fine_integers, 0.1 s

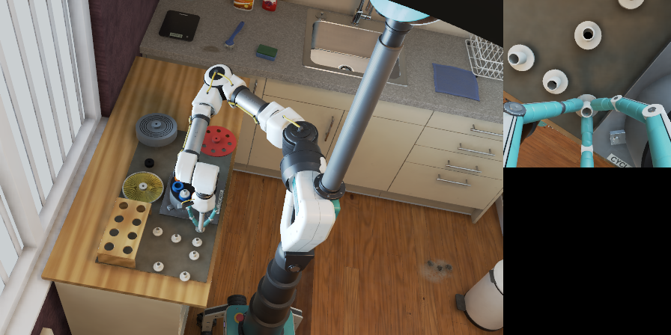R 297 -166 40, 0 0 -100, -6 -100 0, 11, tips 0 -12 198, 10 6 199, -10 6 198. Base. Camera 387 828 1610, -14 -62 -77, -99 5 14
29689,-16593,4028,31385,-885,-16,1084,0,-1222,19815,956,593,19867,-1046,584,19841,0,0,0

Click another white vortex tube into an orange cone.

29761,-17248,8526,31386,-891,-24,0,0,12,19404,-844,-507,19067,854,-516,19041,-2,-9,1
